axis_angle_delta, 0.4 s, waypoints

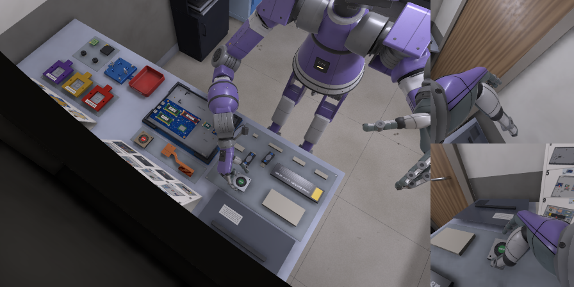R 510 -31 39, -3 64 -77, 100 6 1, 43, tips 15 7 125, 15 87 126, 7 43 74, -10 40 66. L 487 247 576, 79 -56 -24, -56 -82 5, 96, tips 15 12 123, 21 -106 124, 4 -106 125, -13 -107 122. Base. Camera 848 133 1089, -35 -28 -90, -58 81 -3

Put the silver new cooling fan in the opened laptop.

right position: 0.0 -0.1 -2.2; rotation: -0.01 0.59 -0.81 0.2; thumb: 0.0 0.0 0.0; index: -0.1 0.0 0.0; middle: 0.0 0.0 0.0; ring: 0.0 0.0 0.0
left position: 0.0 0.0 0.0
base: 0.0 0.0 0.0
